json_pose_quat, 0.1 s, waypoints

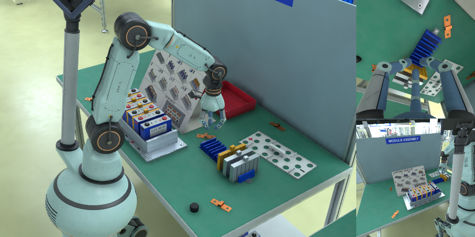R 376 -75 168, 0 1 -100, 100 1 0, 21, tips 0 -18 146, 16 9 146, -16 9 146. Base. Camera -502 -1191 1153, 45 70 -56, 84 -54 0
{"arm": {"position": [0.376, -0.075, 0.168], "rotation": [0.003, -0.705, -0.710, -0.006], "gripper": 0.021, "thumb": [0.000, -0.018, 0.146], "index": [0.016, 0.009, 0.146], "middle": [-0.016, 0.009, 0.146]}, "base": [0.000, 0.000, 0.000]}

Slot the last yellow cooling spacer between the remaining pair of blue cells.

{"arm": {"position": [0.416, -0.154, 0.136], "rotation": [-0.003, -0.707, -0.707, -0.010], "thumb": [0.000, -0.019, 0.146], "index": [0.016, 0.009, 0.147], "middle": [-0.016, 0.009, 0.147]}}
